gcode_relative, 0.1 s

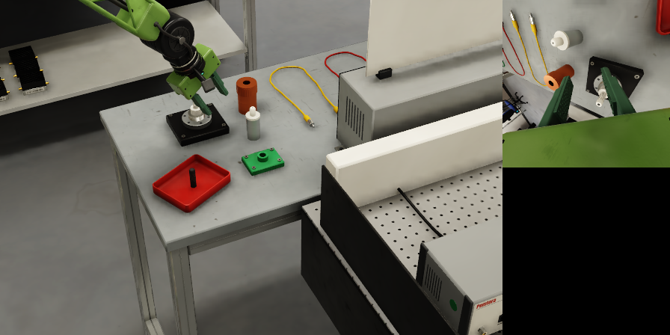R 954 69 97, 43 1 -90, -88 -21 -42, 50. Camera 222 -1301 1191, 39 66 -64, 84 -53 -3

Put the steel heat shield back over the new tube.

G91 G1 X2.7 Y-2.4 Z0.2 A-3.5 B-0.1 C2.6 S49.7
